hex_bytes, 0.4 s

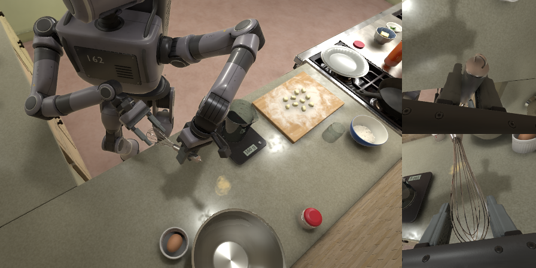R -102 708 433, 70 51 -49, -63 13 -76, 54. L 3 646 325, -31 94 -17, -77 -35 -54, 24. Camera 838, 7 84 53, 100 -8 0

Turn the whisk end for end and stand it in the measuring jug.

8027FA807800800800000800800800800800800D9C
